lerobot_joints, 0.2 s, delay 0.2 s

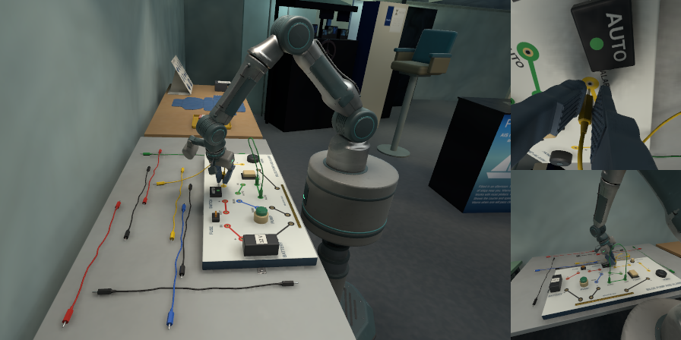R joints -32 40 106 -27 51 152, 483 177 67, -1 -42 -91, 99 -16 6, 12. Torso joints 192. Base. Camera 164 1193 629, 17 -88 -44, -97 -22 7
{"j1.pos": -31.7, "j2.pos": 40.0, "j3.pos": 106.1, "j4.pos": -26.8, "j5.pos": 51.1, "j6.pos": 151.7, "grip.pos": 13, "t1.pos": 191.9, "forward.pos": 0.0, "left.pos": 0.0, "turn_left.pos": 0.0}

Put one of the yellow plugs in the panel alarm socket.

{"j1.pos": -31.7, "j2.pos": 40.6, "j3.pos": 106.1, "j4.pos": -27.0, "j5.pos": 50.7, "j6.pos": 152.0, "grip.pos": 9, "t1.pos": 191.9, "forward.pos": 0.0, "left.pos": 0.0, "turn_left.pos": 0.0}
